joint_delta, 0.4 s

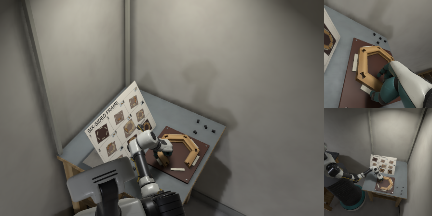R joints 25 7 73 -29 -89 75, 509 -392 47, 0 0 -100, 18 -98 0, 28, tips 15 17 124, 15 76 125, 7 44 73, -10 41 63, -21 39 58. Torso joints 462. Base. Camera -417 68 1390, 65 -30 -70, -36 -93 7

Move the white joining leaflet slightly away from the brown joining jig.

R495493673479454418501t500500500i500500500m500499501r500500502l500500502 B500500500
